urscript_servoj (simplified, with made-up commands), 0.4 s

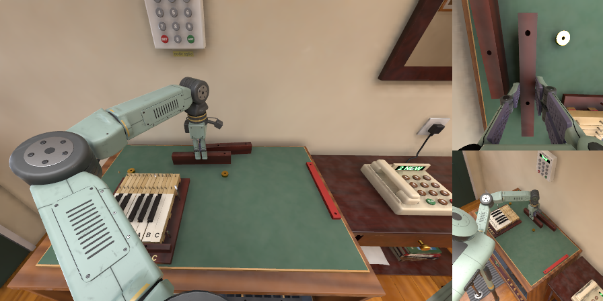R joints -29 107 90 88 72 91 53, 755 -156 74, 0 0 -100, -92 39 0, 27. Torso joints 617. Base. Camera 235 -34 517, 71 -31 -64, -40 -92 0
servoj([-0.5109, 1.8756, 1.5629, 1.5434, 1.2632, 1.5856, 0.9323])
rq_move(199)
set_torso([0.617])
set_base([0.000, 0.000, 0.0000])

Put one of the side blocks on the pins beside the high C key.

servoj([-0.6620, 1.9233, 1.4198, 1.6954, 1.1997, 1.6657, 1.2960])
rq_move(254)
